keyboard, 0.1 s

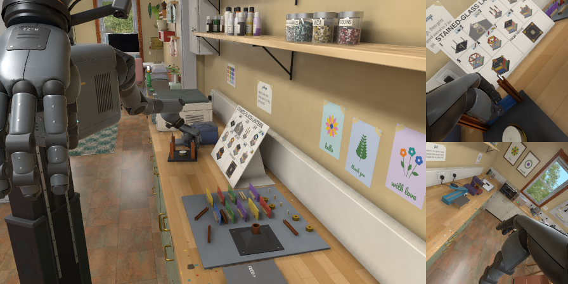R -161 130 333, -1 100 0, 19 1 -98, 96, tips 17 -13 122, 29 106 123, 6 107 125, -18 107 121. L -104 609 1679, 9 100 0, -99 9 4, 1, tips 17 -38 124, 24 -56 125, 6 -55 125, -14 -43 56. Base. Camera 660, 0 32 95, 100 0 0

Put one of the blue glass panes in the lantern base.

L> f1 z5 thumb 0 3 0 index 1 -3 0 middle 0 -3 0 ring 0 1 1
